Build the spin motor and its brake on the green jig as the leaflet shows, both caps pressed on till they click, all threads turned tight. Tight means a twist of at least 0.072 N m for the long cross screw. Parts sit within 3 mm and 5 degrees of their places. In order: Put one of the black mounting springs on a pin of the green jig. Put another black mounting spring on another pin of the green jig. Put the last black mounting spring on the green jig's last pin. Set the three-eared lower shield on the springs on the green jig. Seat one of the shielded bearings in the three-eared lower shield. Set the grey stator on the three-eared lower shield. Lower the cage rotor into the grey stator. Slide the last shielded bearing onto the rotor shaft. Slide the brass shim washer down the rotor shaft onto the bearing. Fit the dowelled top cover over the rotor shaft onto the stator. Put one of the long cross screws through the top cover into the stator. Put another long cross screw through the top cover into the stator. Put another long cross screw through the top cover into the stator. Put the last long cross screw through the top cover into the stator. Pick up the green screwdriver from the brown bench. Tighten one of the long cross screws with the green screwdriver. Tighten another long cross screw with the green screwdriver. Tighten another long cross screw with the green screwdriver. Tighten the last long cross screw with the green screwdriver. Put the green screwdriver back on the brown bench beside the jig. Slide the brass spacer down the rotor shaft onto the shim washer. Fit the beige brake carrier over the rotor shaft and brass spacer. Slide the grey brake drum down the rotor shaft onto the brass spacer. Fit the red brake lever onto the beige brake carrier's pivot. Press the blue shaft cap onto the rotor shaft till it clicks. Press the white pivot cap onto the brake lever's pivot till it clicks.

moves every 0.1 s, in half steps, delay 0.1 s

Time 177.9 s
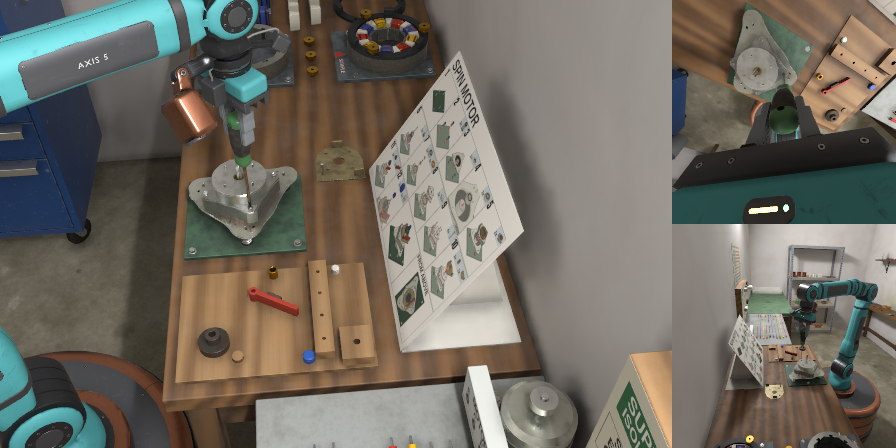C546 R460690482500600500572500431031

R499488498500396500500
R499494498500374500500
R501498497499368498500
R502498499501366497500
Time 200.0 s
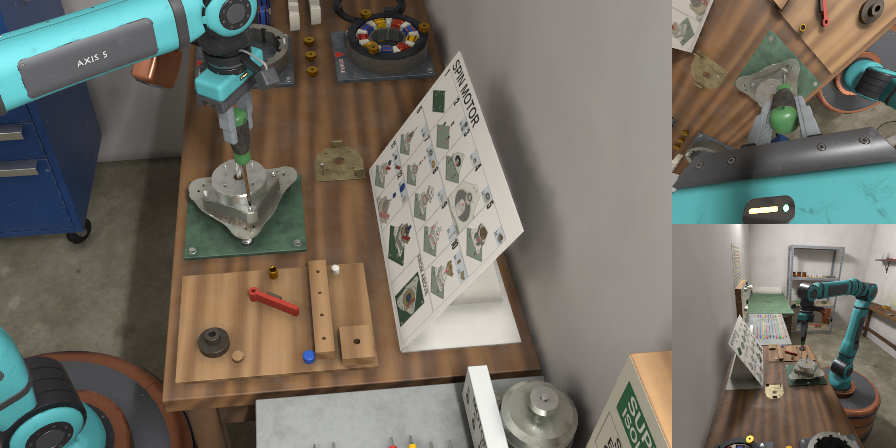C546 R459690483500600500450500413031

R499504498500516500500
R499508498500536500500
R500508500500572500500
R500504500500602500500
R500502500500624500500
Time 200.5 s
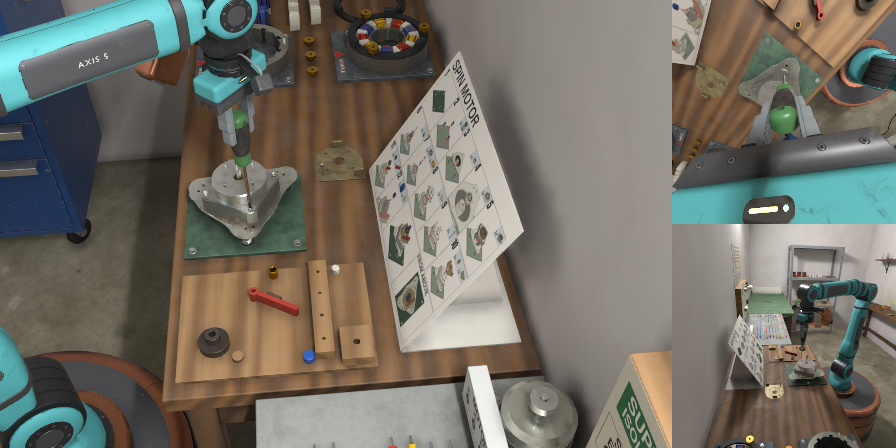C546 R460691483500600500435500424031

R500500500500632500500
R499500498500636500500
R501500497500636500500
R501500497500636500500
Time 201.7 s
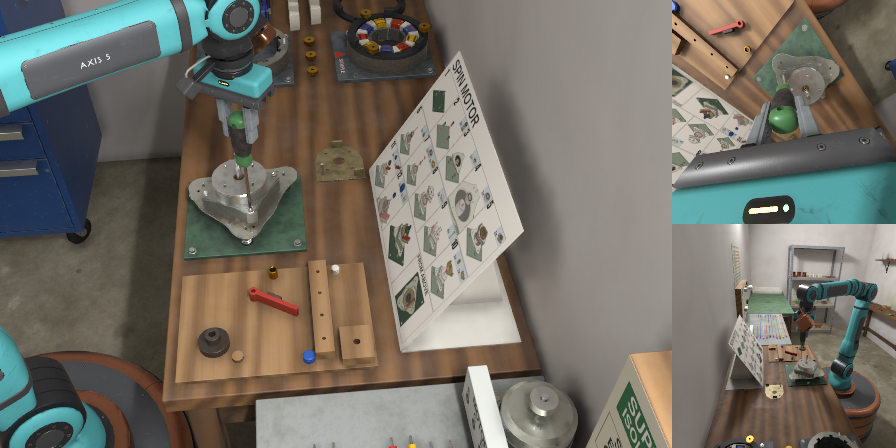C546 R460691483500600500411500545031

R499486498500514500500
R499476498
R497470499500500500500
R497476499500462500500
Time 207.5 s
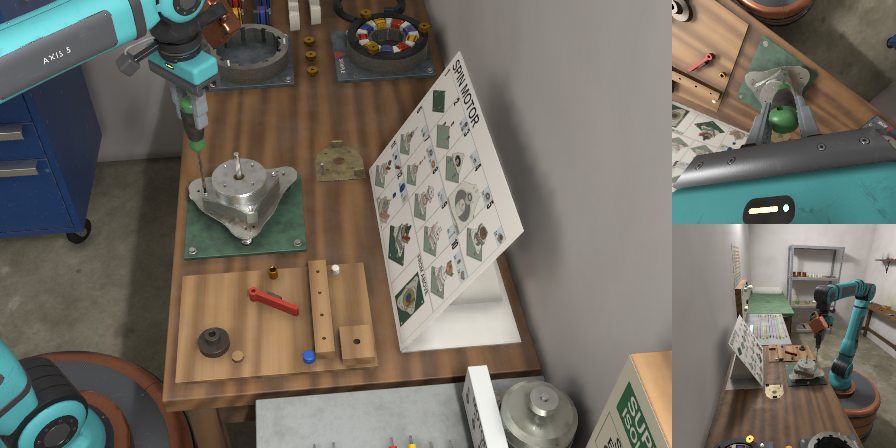C546 R440691492500600500431500572031

R499500498501638497500
R498500496501638497500
R498500496501638497500
R498500496501638497500
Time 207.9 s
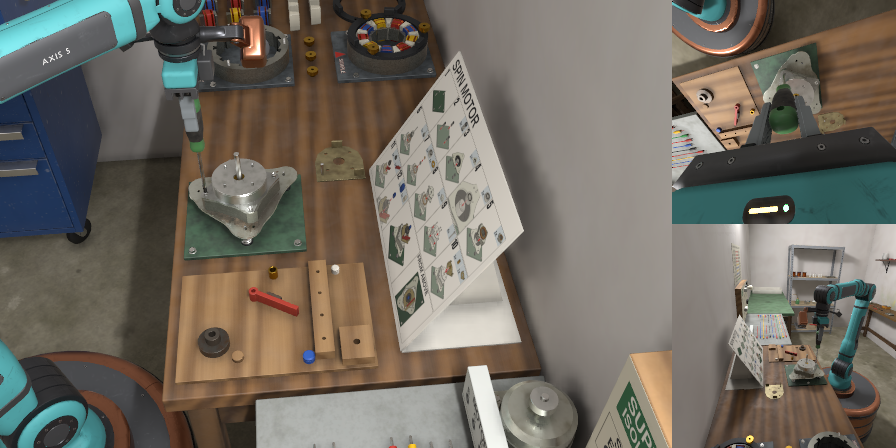C546 R440691492500600500505500600031

R499500498499638498500
R497500499499636498500
R497500499500636500500
R497500499499636498500
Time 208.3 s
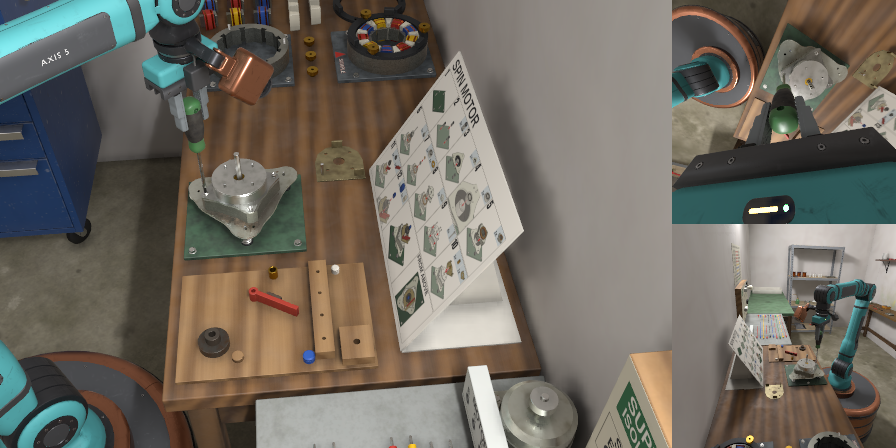C546 R440691491500600500576500565031

R497500499502638499500
R496500500500638500500
R496500500500638500500
R496500502500630500500
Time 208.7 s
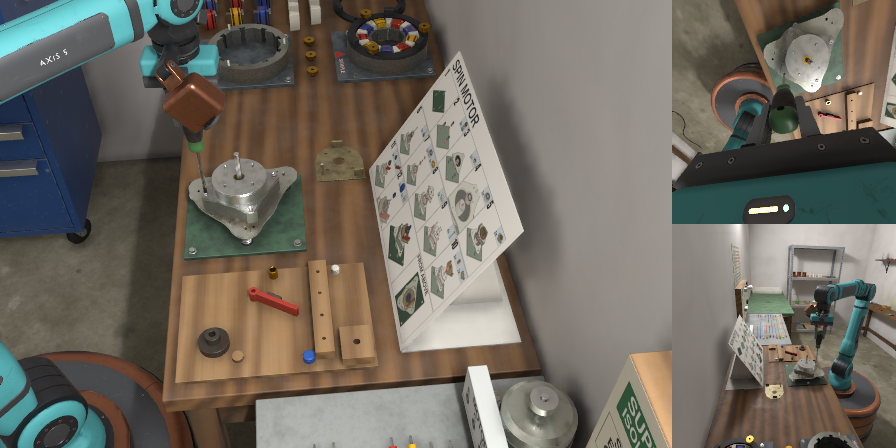C546 R440691491500600500599500489031

R498500501500592500500
hold
R497500499502516499500
hold
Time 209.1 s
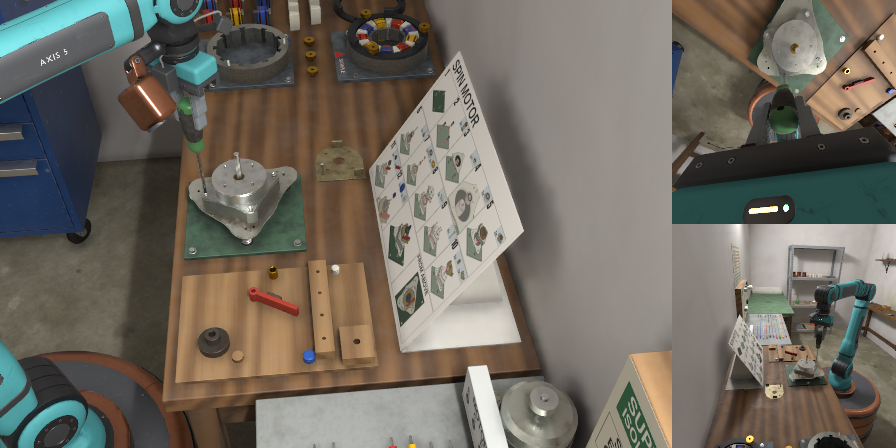C546 R440691492500600500582500442031

R497500499
hold
R500496500500490500500
R499486498500476500500
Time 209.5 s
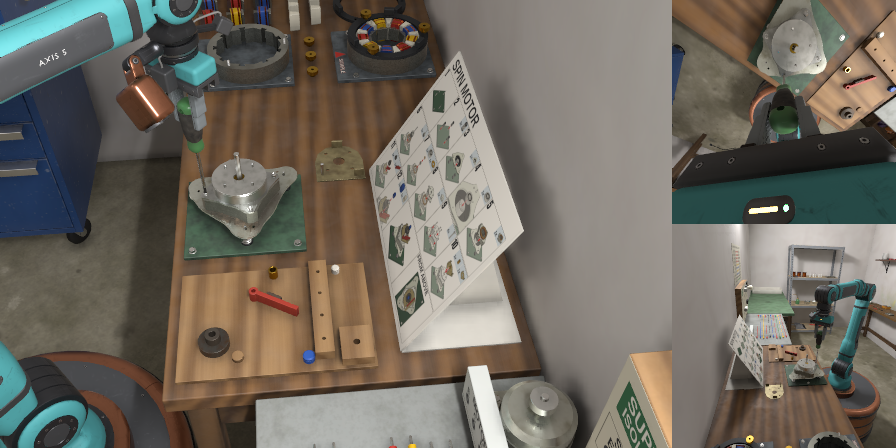C546 R439691491500600500581500441031

R499482498500446500500
R499484498502412499500
R499492498502384499500
R501498497499370498500
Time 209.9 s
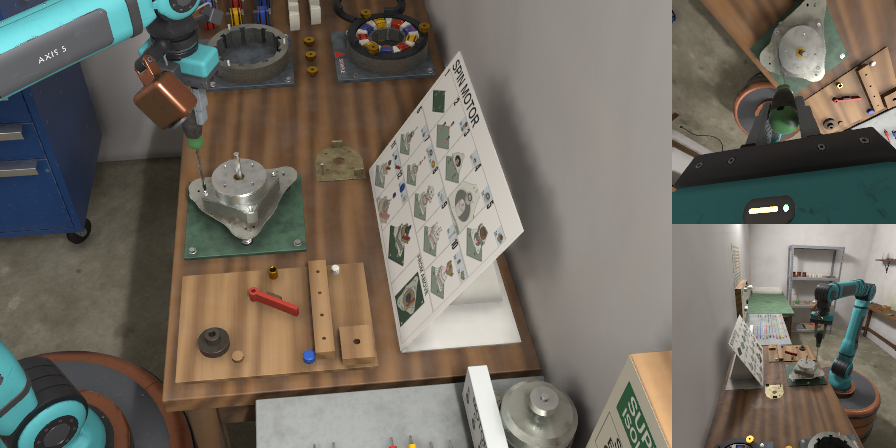C546 R440689491500600500596500473031

R501498497499366498500
R502498499499364498500
R500498500500364500500
R500498500500364500500
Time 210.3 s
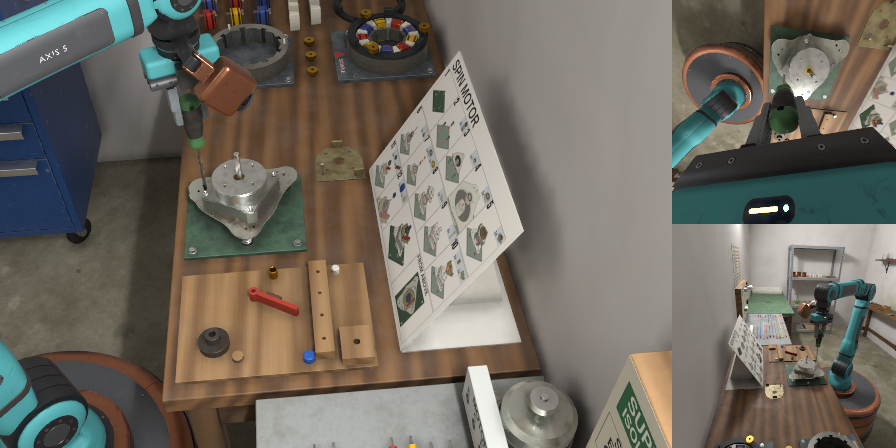C546 R440689491500600500586500550031

R500498500502364499500
R500498500502364499500
R500498500502364499500
R498498501500364500500
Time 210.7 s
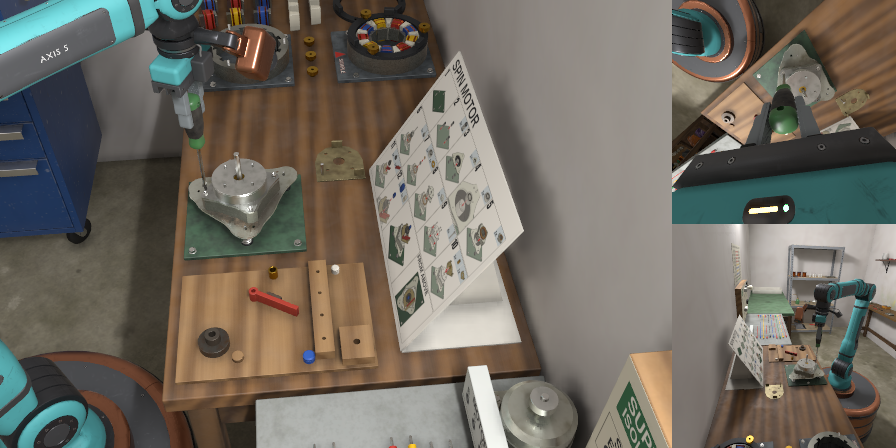C546 R440689492500600500523500597031

R499498503500364500500
R499498503500364500500
R498498501500364500500
R496498502500364500500
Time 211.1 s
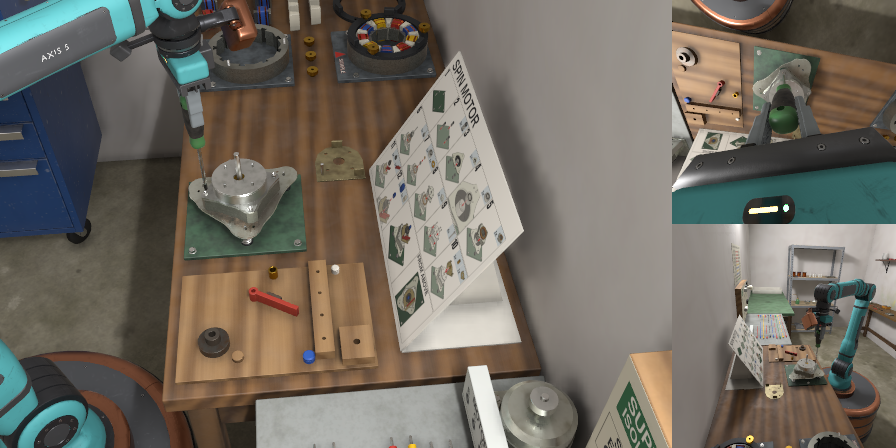C546 R440689492500600500446500584031

R496498500500364500500
R496498500500364500500
R496500500500364500500
R496498500500364500500
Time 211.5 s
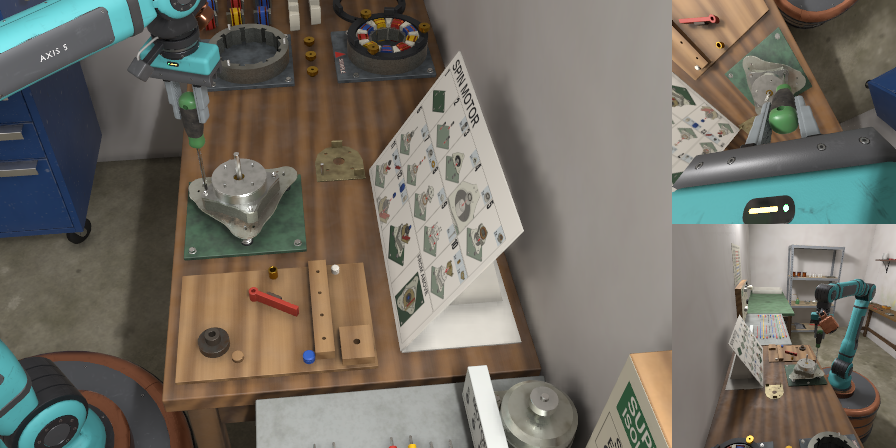C546 R440689492501600500402501519031

R497498499498364501500
R497498497498364501500
R497498497498364501500
R497498497498364501500
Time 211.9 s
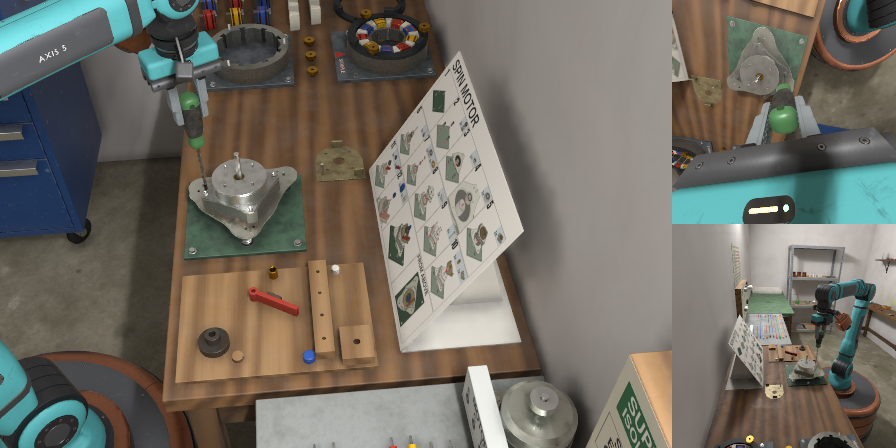C546 R440689492501600500419501442031

R497498497498388501500
R497498499500432500500
hold
R497498499500492500500
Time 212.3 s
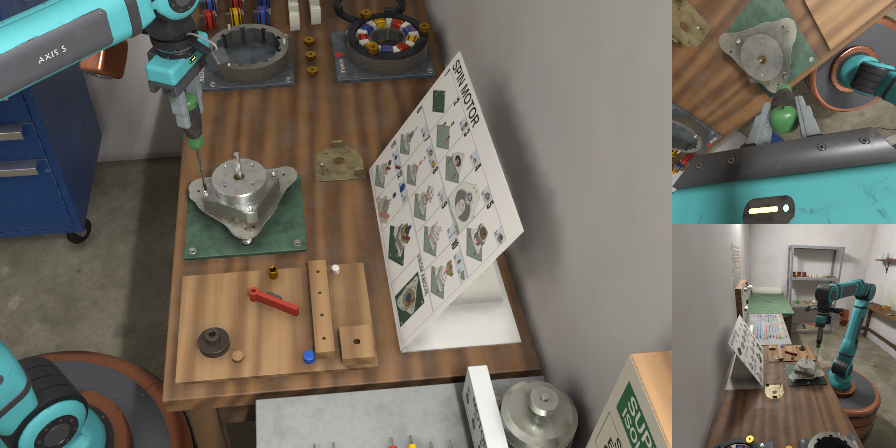C546 R439689492501600500465500406031

hold
hold
hold
R498498496500502500500
R498504496500516500500
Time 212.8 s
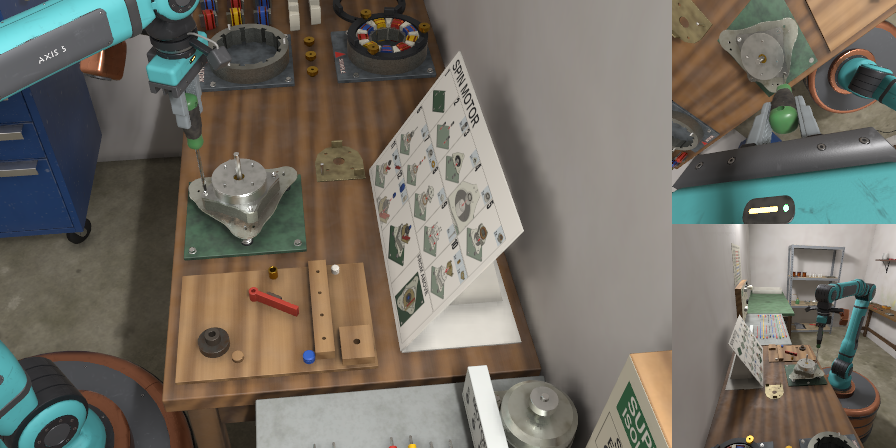C546 R439689492500600500466500406031

R499508498500536500500
R500508500500570500500
R500504500500602500500
R500500500502624499500
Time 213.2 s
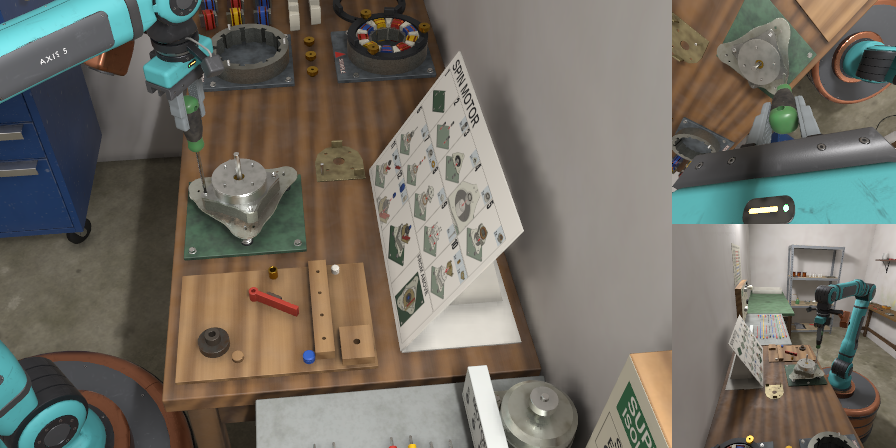C546 R439691492500600500443500418031

R500500500502634499500
R502500499502636499500
R502500499502636499500
R501500497502636499500
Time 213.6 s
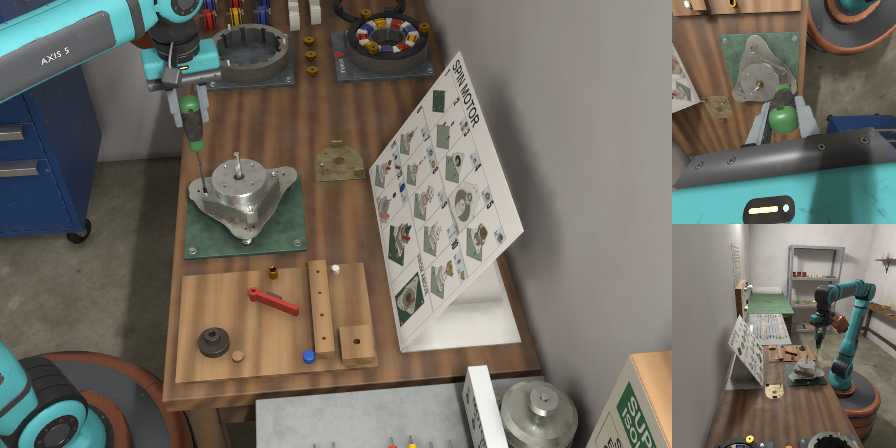C546 R440691492500600500402500482031

R501500497502636499500
R499500498501636497500
R499500498499636498500
R499500498499636498500
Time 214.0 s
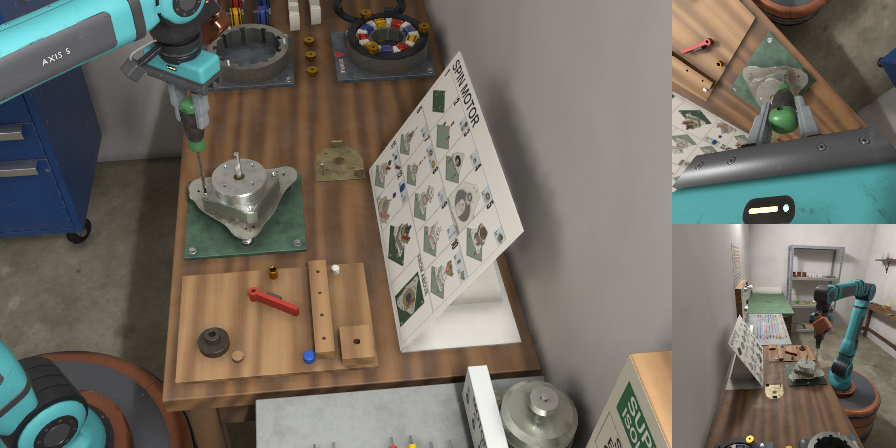C546 R440691492500600500419500559031

R500500496501636497500
R498500496501636497500
R498500496499636498500
R498500496499636498500
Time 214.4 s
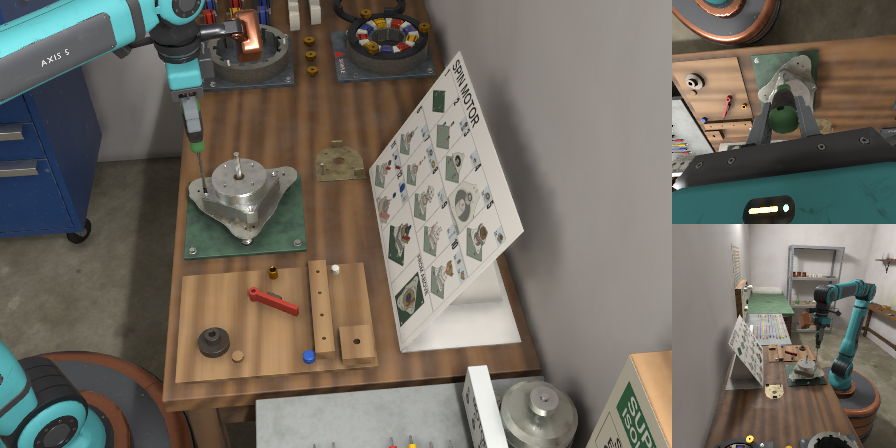C546 R440691492500600500487500599031

R498500496500636500500
R498500496500636500500
R497500497499636498500
R497500497499636498500
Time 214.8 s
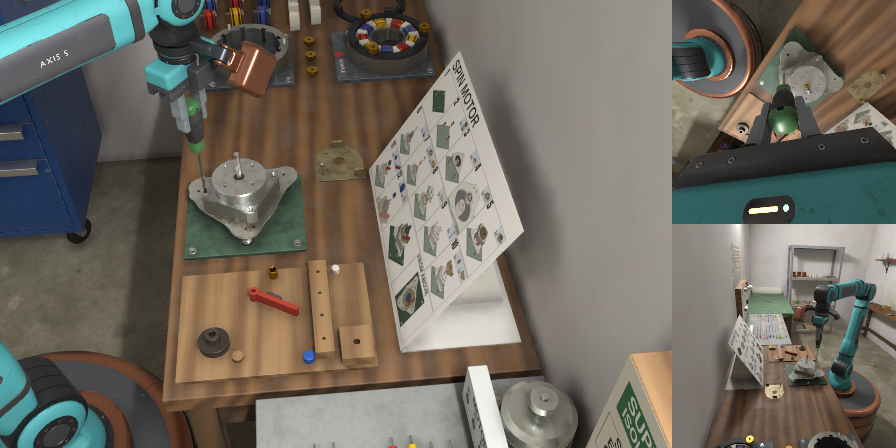C546 R440691491500600501563500578031

R495500498499636498500
R497500499500636500500
R497500499500636500500
R497500499500636500500
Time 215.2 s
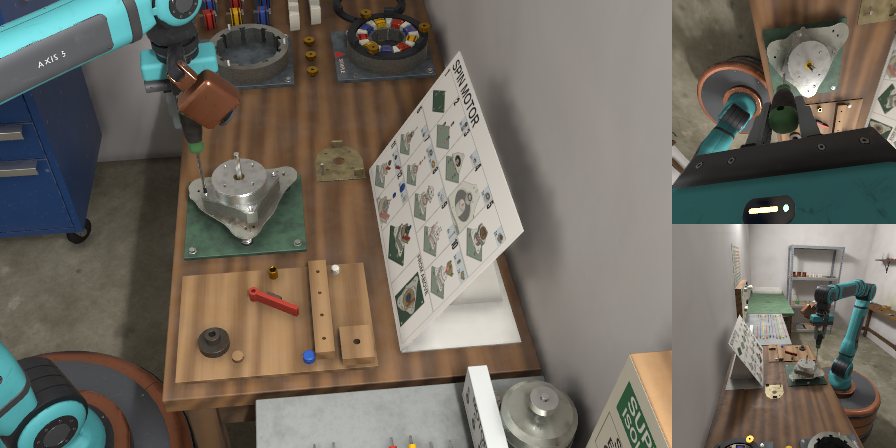C546 R440691491500600501600500509031

R496500500500628500500
R497500499500592500500
hold
hold
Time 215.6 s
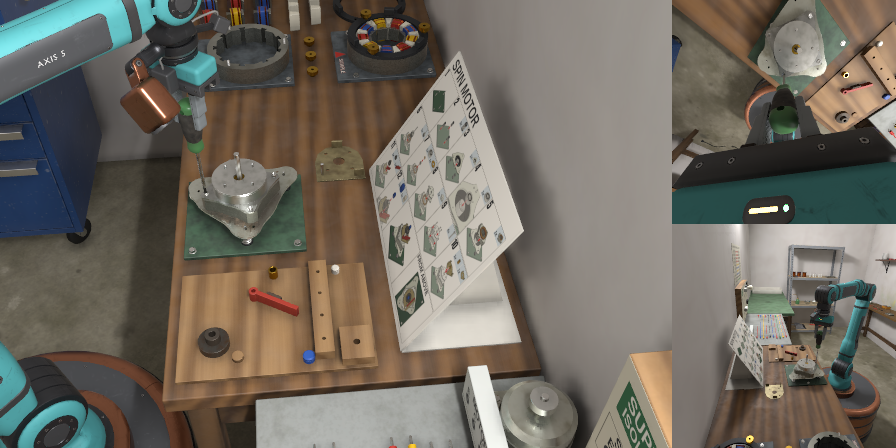C546 R439691491500600500583500445031

hold
R497500499
hold
R497494499500492500500
R497486499500476500500
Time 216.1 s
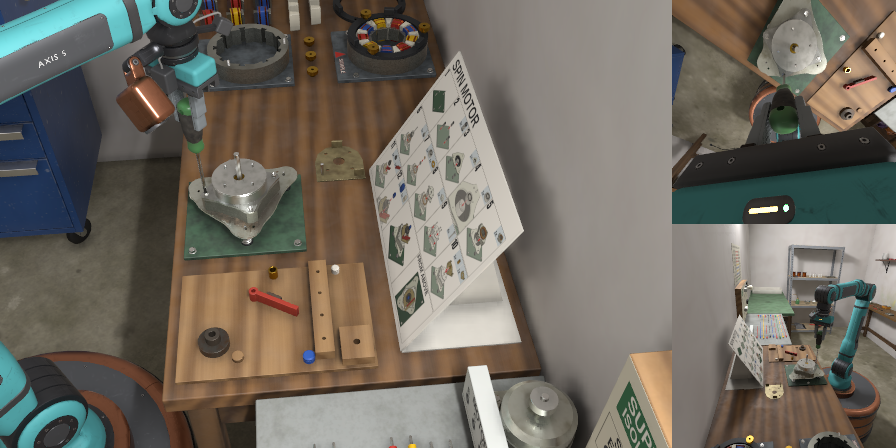C546 R439691491500600500581500442031

R499482498500446500500
R499486498499412498500
R501492497499384498500
R501496497499370498500
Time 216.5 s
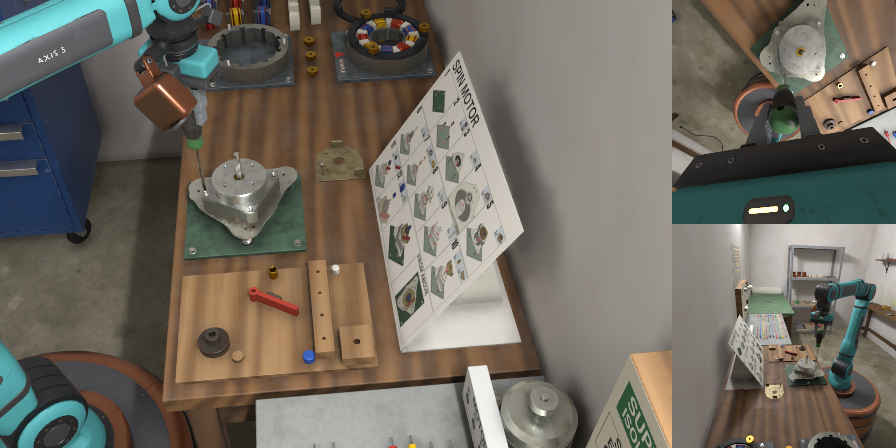C546 R440689491500600500596500473031

R501498497500366500500
R499498498500364500500
R500498500500364500500
R500498500502364499500
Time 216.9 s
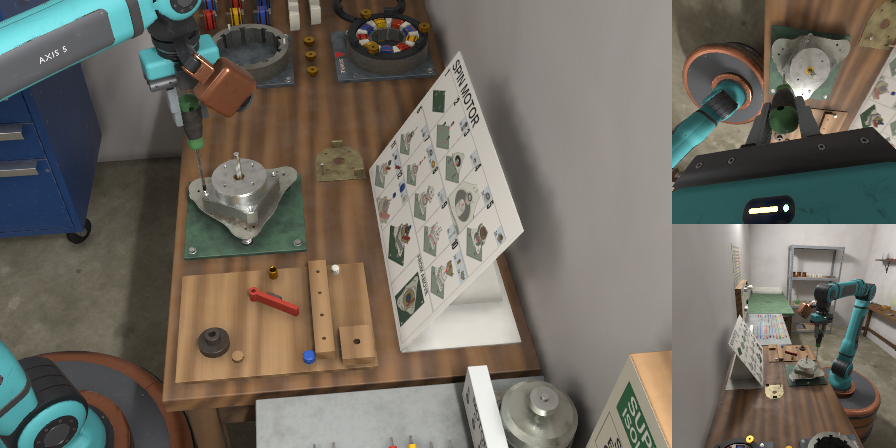C546 R440689491500600500586500550031

R500498500502364499500
R500498500502364499500
R500498500499364498500
R501498502500364500500
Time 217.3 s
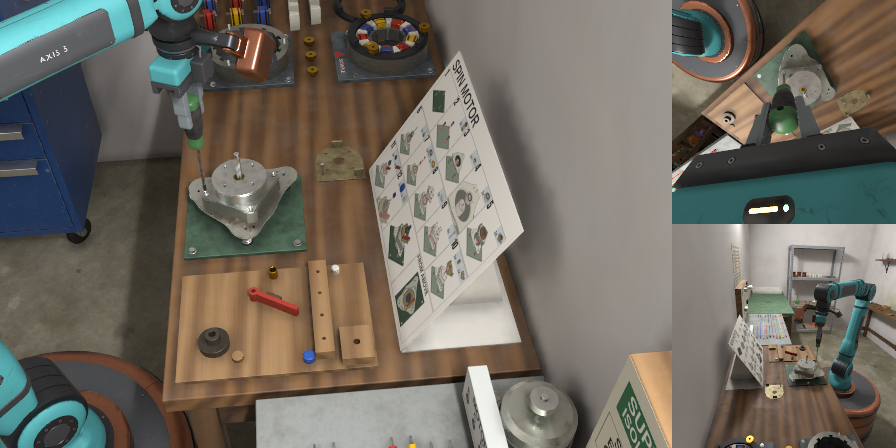C546 R440689491500600500523500597031

R499500503500364500500
R498500501500364500500
R498498501502364499500
R498498501500364500500
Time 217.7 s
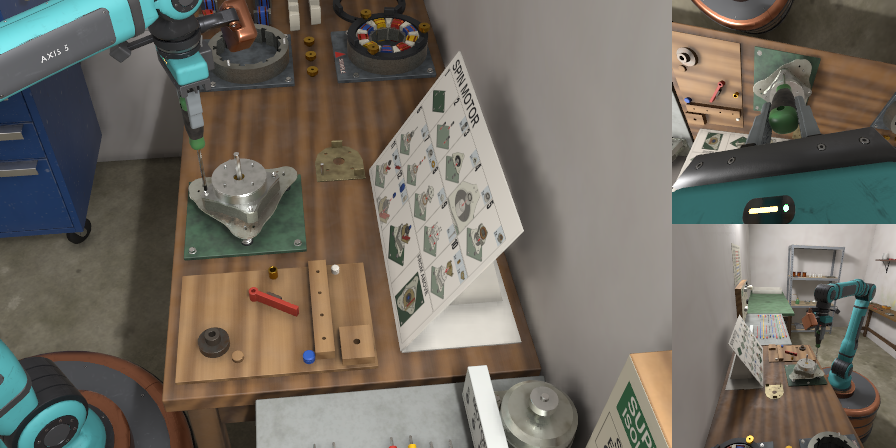C546 R440689492500600499446501584031

R496498502501364502500
R496498500500364500500
R496498500500364500500
R496498500500364500500
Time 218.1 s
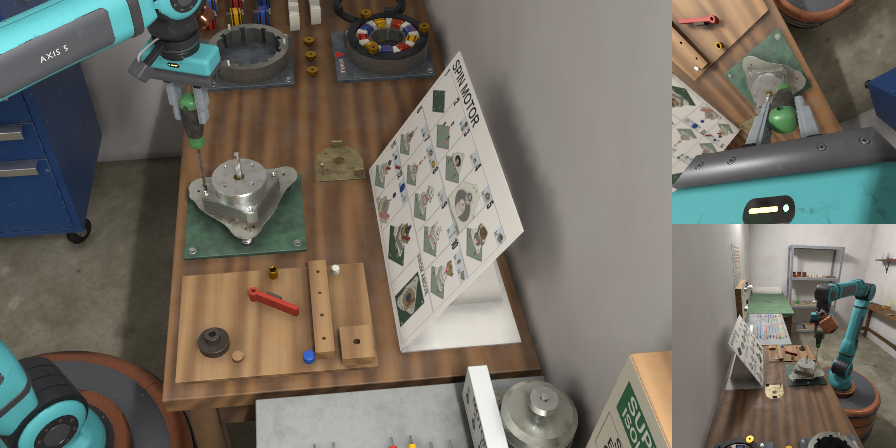C546 R440689492501600500402501519031

R496498500498364501500
R497498497498364501500
R497498497498364501500
R497498497498364501500
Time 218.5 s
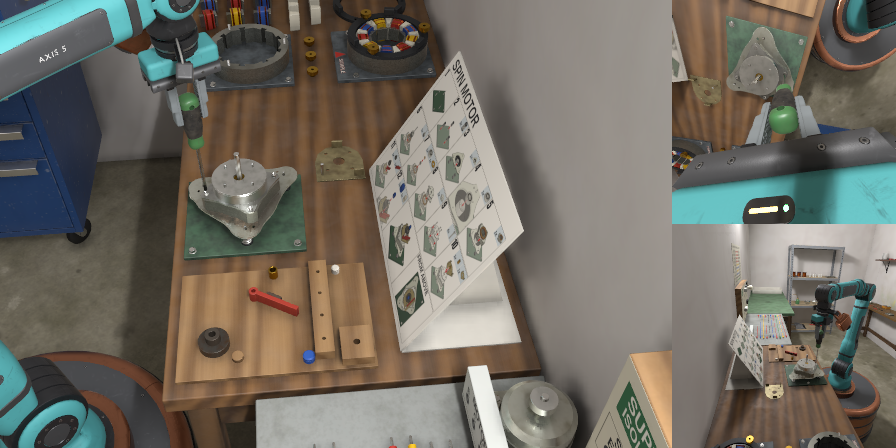C546 R440689492501600500419501442031

R497498497500388500500
R497498499500432500500
R497498499500470500500
hold
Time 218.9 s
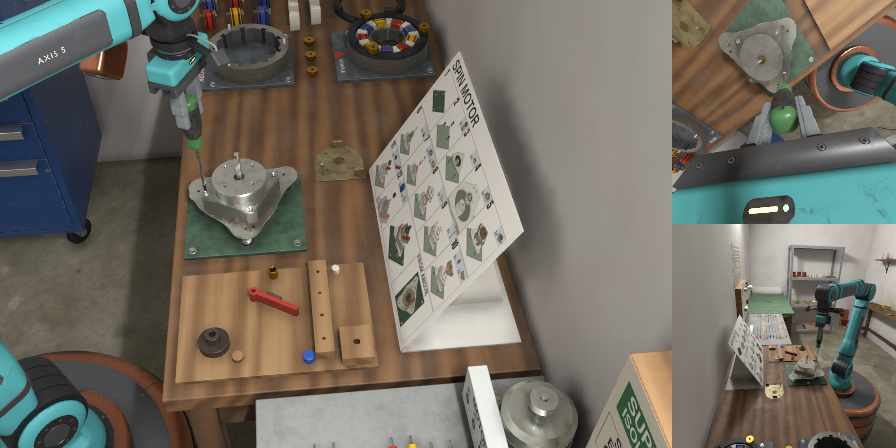C546 R439689492500600500465501406031

hold
hold
R499502498500516500500
R499508498500536500500
R500508500500572500500
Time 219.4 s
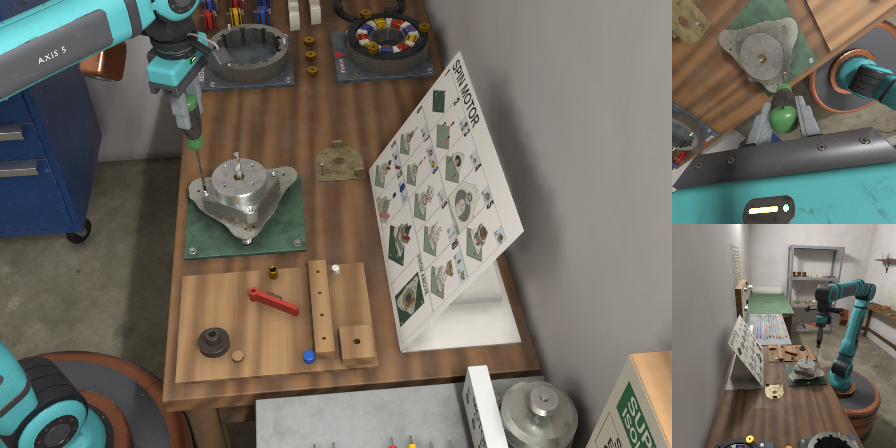C546 R439690492500600500465500406031

R500504500500604500500
R500500500502624499500
R502500499502632499500
R501500497502636499500
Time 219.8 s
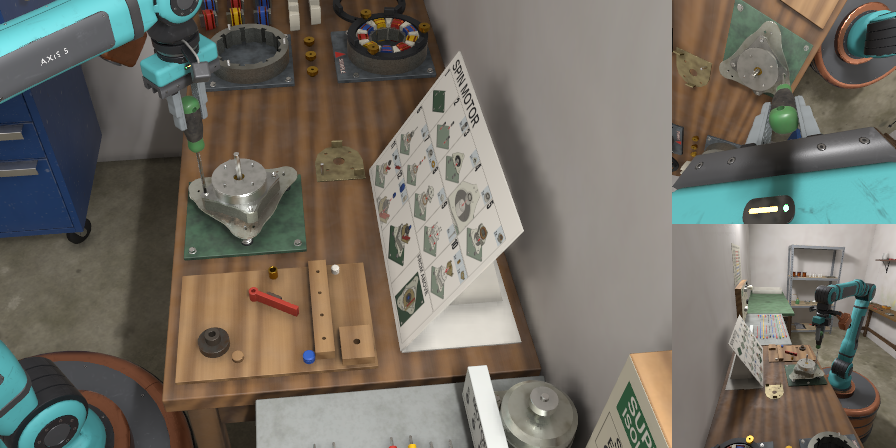C546 R440691492500600500422500437031

R502500499502636499500
R501500497502636499500
R501500497502636499500
R501500497501636497500
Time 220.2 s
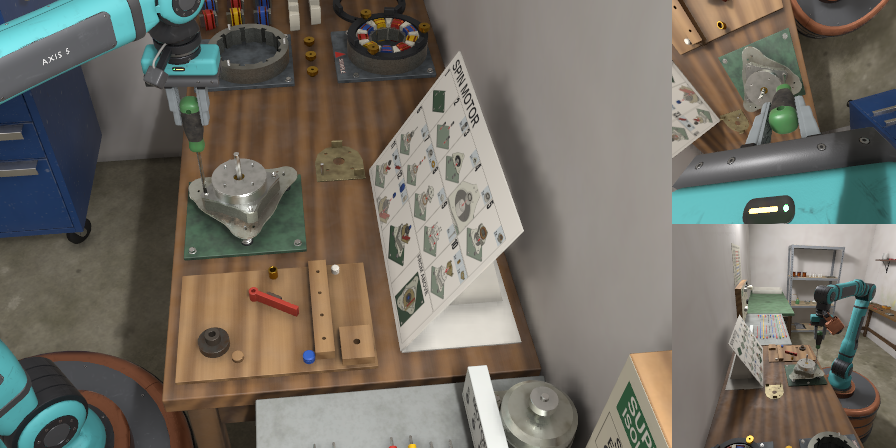C546 R440691492500600500401500512031

R499500498499636498500
R499500498499636498500
R498500496499636498500
R498500496501636497500
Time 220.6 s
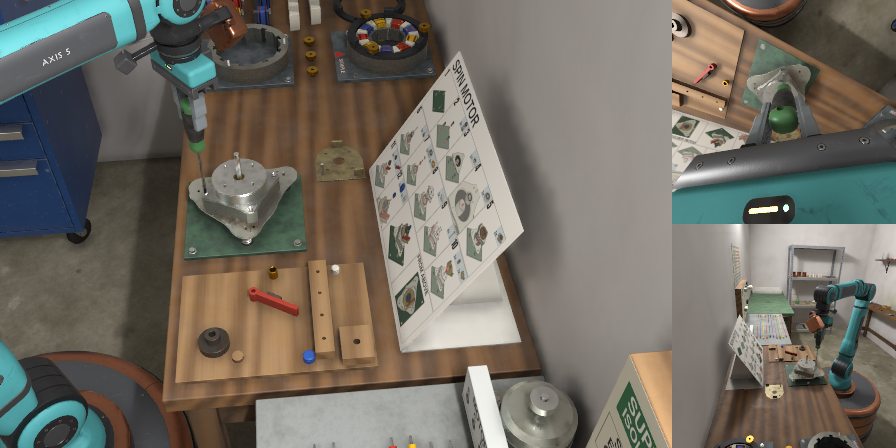C546 R440691492499600500440500580031

R498500496499636498500
R498500496499636498500
R498500496500636500500
R497500497499636498500
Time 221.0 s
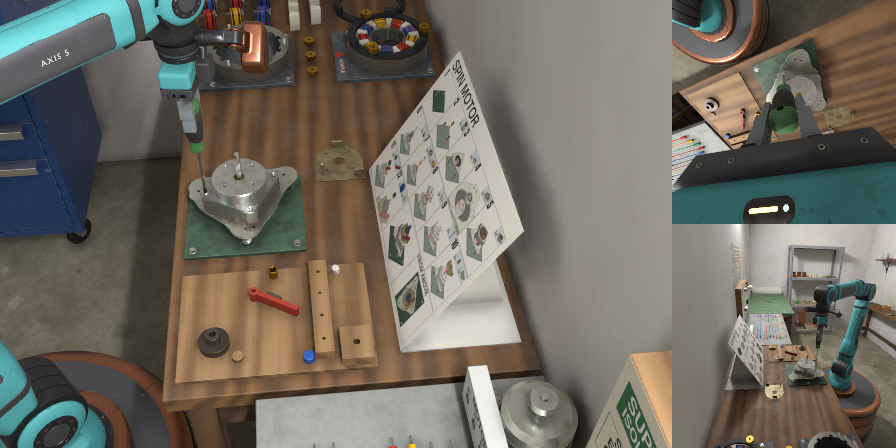C546 R440691491500600500517500599031

R497500497499636498500
R497500497499636498500
R497500497500636500500
R497500499500636500500
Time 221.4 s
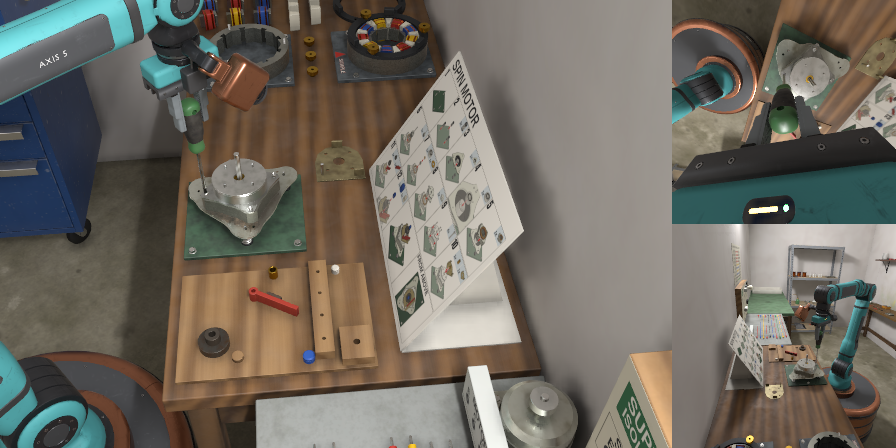C546 R440691491500600501583500556031

R497500499500636500500
R496500500500636500500
R496500500500630500500
R497500499500592500500
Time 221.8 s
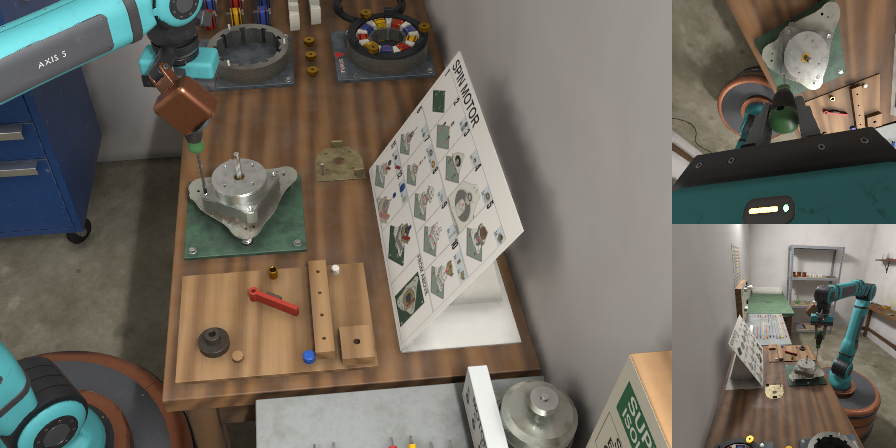C546 R440691491500600501598500479031

hold
hold
hold
hold
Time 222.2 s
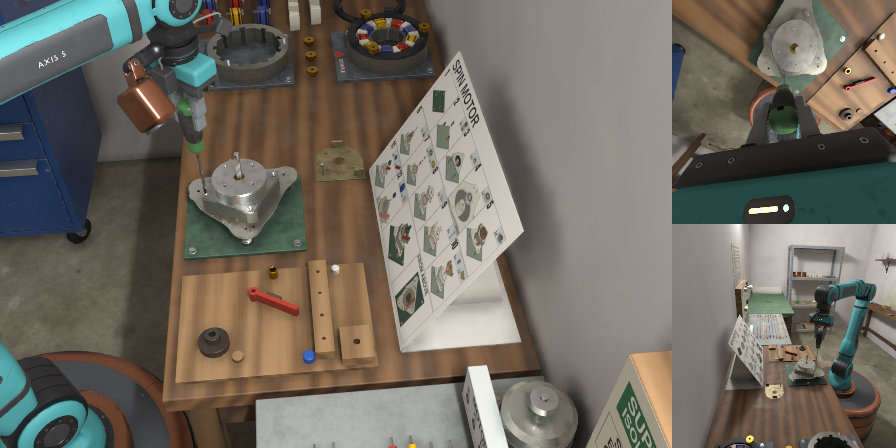C546 R439691491500600501581500442031

R497490499499484498500
R497482499499464498500
R499482498499428498500
R499488498500396500500
